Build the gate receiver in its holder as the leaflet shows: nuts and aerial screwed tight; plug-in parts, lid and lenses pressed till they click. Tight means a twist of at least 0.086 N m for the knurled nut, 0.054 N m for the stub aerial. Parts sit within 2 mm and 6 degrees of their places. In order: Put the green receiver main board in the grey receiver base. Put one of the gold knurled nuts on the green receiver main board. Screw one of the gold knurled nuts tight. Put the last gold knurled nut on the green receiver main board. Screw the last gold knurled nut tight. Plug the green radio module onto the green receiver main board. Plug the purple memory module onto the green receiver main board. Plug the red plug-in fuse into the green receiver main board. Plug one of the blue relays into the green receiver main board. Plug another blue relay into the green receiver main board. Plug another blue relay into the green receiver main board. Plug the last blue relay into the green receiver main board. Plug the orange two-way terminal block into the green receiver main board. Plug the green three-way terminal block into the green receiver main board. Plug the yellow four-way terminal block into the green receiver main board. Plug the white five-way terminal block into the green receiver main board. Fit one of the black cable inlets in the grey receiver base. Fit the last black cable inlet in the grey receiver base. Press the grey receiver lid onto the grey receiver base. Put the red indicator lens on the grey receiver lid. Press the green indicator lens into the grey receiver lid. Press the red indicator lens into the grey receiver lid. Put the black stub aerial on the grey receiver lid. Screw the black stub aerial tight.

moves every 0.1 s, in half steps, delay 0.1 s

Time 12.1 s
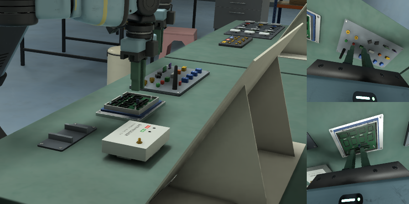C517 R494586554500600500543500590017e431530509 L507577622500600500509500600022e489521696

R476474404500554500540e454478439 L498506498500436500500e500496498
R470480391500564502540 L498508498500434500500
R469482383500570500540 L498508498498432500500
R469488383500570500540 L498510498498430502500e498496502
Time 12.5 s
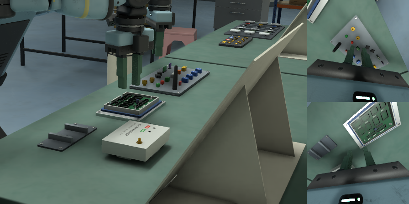C517 R489580533500600500577500563048e419526495 L507579622500600500461500592022e489521696

R470488387502570500540 L498506498500430502500e500492496
R472490393502572500540 L498506498500432500500
R473492401500570500500 L498508498500432500500
R478494418500564502500 L498510500500430500500
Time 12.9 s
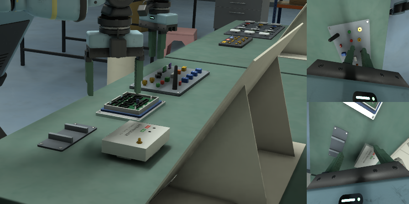C517 R482578508501600500599499514105e407526484 L506580621500600500420500560022e489520695

R482496434500558502500e472492483 L498510498500430500500e500494498
R488498451500548500500 L498510498500432500500e500494498
R492498465500538500500 L498508498500432500500e500498500
R495498476498526500500 L498508498500432500500e500496498
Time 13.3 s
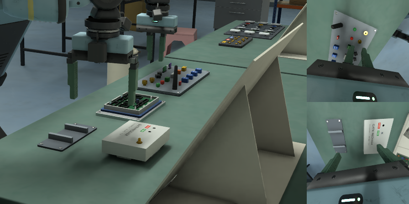C517 R479577495500600501596500473109e403525481 L506583621500600500401500511022e489520695

R496498484498516500500 L498508498500430500500e500496498
R497500492500508500500 L498508498498430500500e500500500
R500500498 L498510498498432500500e500496498
L498512498500432500500
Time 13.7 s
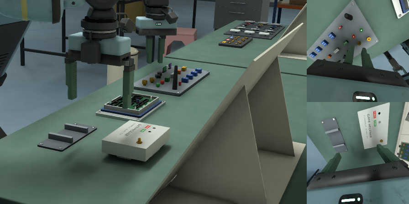C517 R478577492500600500593500462109e402525481 L505584621500600500409500459022e489519695

L496512499500432500500
L496510499500438502500
L498510498500444502500
L500510498500452500500
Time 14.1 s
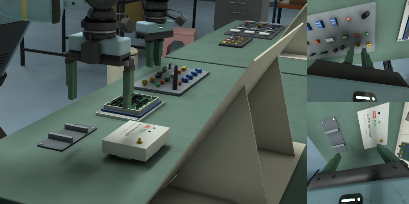C517 R478577492500600500593500462109e402525481 L505587620499600500439500421022e490520694

L500508500500462500500
L498510500500474500500
L498516500500484500500e500498500
L498520498500492500500
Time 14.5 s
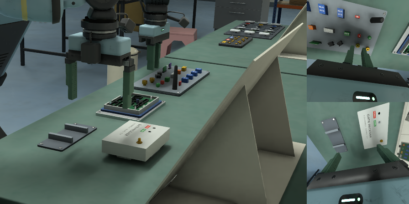C517 R478577492500600500593500463109e402525481 L504589620500600500461500408022e490520694

L500520498
L500516500
L502510500
L500506500
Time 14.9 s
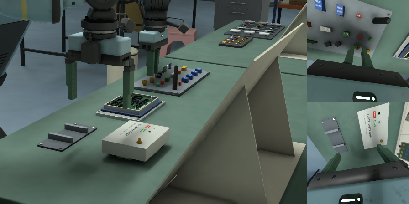C517 R478577492500600500593500463109e402525481 L504593620500600500463500407022e490521693

hold
hold
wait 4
L502506502
L502510502
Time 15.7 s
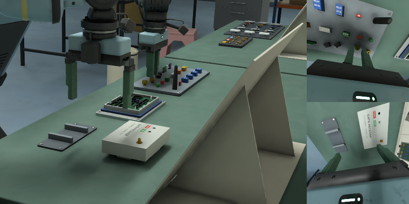C517 R478577492500600500593500463109e402525481 L504594620500600500463500407022e490521693

L500508502
L500506500
L500508500
L500510500
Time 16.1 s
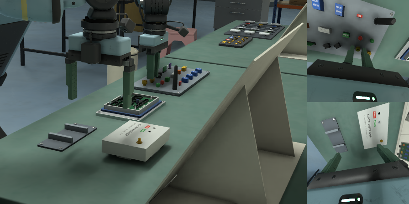C517 R478577492500600500593500463109e402525481 L505596620500600500463500407022e491522693

L500510500
L500508500
hold
L500502500
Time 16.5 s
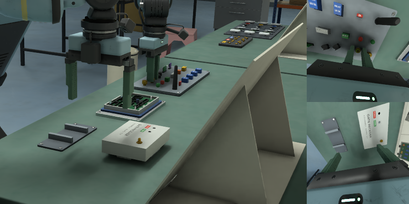C517 R478577492500600500593500463109e402525481 L505597620500600500463500407022e491523693

L500500500500500498477
L500500500
hold
hold
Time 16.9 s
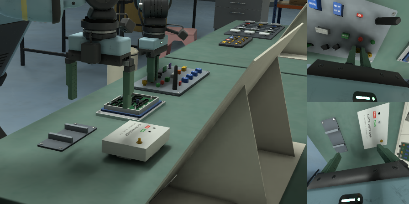C517 R478577492500600500593500463109e402525481 L505598620501600500463500407014e491523693

hold
hold
L500488500
L500476498
L501466490
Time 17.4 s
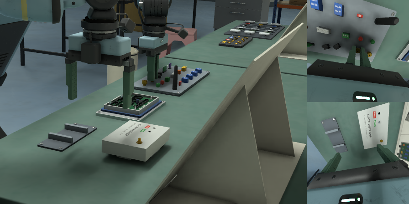C517 R478577492500600500593500463109e402525481 L505595620501600500463500407014e490522693

L499462478
L500458454500500502500
L500456432e510472438
L499458407e511470414
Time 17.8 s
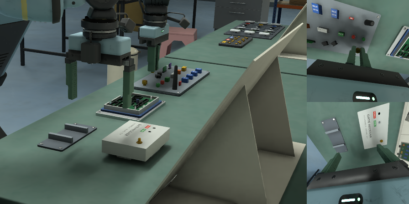C517 R478577492500600500593500463109e402525481 L505586611500600500463500407014e492518685

L498460389e509476396
L497472379e504486387
L497486379
L497506392
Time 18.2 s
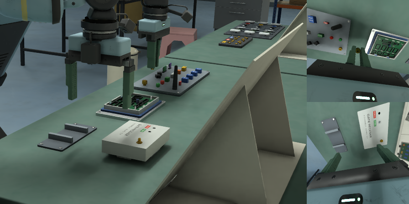C517 R478577492500600500593500463109e402525481 L505580586500600501463500407014e493514660

L499522411
L501534439
L500538464
L500534484
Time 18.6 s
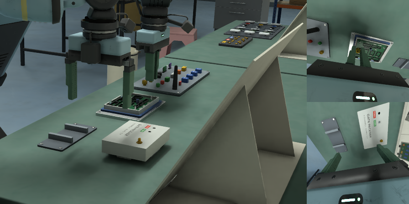C517 R478577492500600500593500463109e402525481 L504586571500600500463500407014e492519645

L500526496
L502516500
L502512502
hold
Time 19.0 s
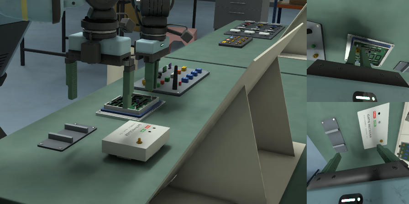C517 R478577492500600500593500463109e402525481 L505590570500600500463500407014e492522644

L500504500
hold
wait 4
L500502502
L502504504
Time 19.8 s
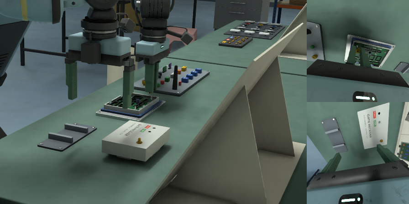C517 R478577492500600500593500463109e402525481 L504590570500600500463500407014e492522644

L502506504
L502508502
L500508500
L500506500
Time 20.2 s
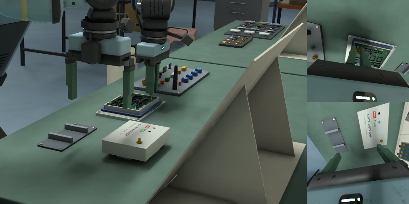C517 R478577492500600500593500463109e402525481 L505592571500600500463500407014e492523645

L500506500
L500506500
L500506500
L500508500
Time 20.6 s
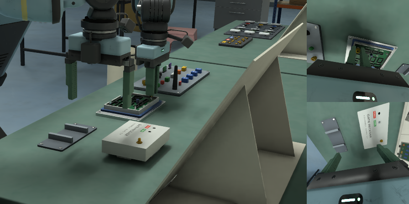C517 R478577492500600500593500463109e402525481 L505593571500600500463500407014e492523645

L500510500
L500510500
hold
hold
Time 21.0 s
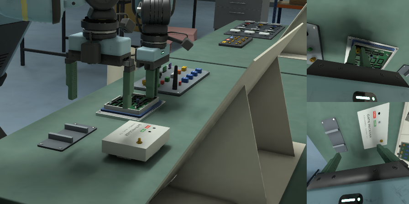C517 R478577492500600500593500463109e402525481 L505594571500600500463500407014e492524644

L498502500498546500500
L498502500498590500500
L498502502500606500500e502508502
L500502502500608500500
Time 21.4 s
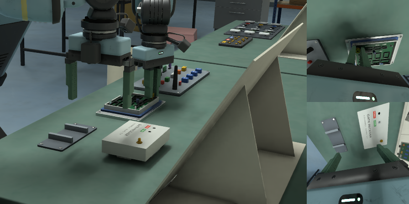C517 R478577492500600500593500463109e402525481 L505594571500600500421500439014e493525645

L500502502500608500500
L500502502500608500500
L500502502500608500500
L500502502500606498500e500502504
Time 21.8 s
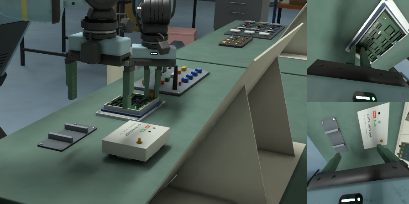C517 R478577492500600500593500463109e402525481 L505594571499600500401499516014e493528645

L500502502500606498500
L500502502500608500500
L502502502500608500500
L502502502500606498500
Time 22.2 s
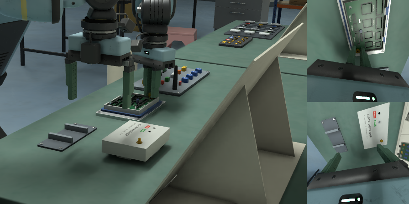C517 R478577492500600500593500463109e402525481 L505594571499600500443499582014e493529645

L502502502500606498500
L502502502500606498500
L502502502500606498500
L502502502500606498500e500500502
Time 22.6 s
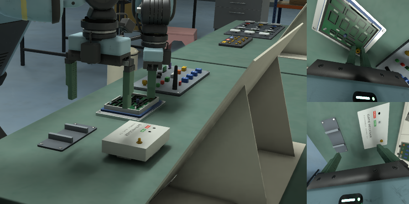C517 R478577492500600500593500463109e402525481 L505594571500600500520500598014e493531646

L502502500500608498500
L502502500500608498500
L502502500500606498500
R500500500 L502502500500598498500
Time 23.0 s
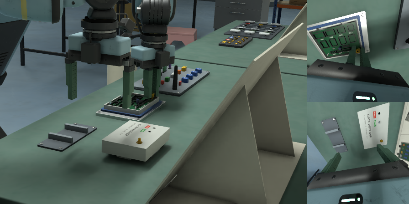C517 R478577492500600500593500463109e402525481 L505594571500600500585500553014e493532646

L502502500500562500500
L500502500500522500500
hold
hold
